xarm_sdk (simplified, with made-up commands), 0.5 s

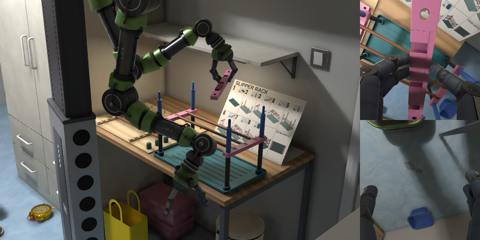R 152 -408 79, 0 0 -100, 100 0 0, 126, tips 0 -75 146, 12 74 147, -12 74 147. L 536 -24 378, 16 5 -99, 65 -76 7, 24, tips 0 21 145, 12 -21 146, -12 -21 147. Base. Camera -502 -1652 1007, 42 82 -39, 89 -45 0
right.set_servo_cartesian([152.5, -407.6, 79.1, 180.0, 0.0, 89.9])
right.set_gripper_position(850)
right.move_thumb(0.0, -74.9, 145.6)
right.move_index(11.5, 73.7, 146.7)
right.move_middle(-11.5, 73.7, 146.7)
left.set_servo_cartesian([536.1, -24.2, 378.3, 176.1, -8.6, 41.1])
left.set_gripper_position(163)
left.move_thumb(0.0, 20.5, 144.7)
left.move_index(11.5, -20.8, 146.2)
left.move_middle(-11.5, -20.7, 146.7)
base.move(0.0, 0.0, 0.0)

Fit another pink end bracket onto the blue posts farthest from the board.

right.set_servo_cartesian([152.5, -407.9, 79.0, 180.0, 0.0, 89.9])
right.move_index(11.5, 73.6, 146.8)
right.move_middle(-11.5, 73.6, 146.8)
left.set_servo_cartesian([525.8, -166.5, 357.4, 179.9, -1.9, 21.2])
left.set_gripper_position(64)
left.move_thumb(0.0, 2.1, 137.7)
left.move_index(11.5, -6.4, 141.3)
left.move_middle(-11.5, -4.9, 140.8)
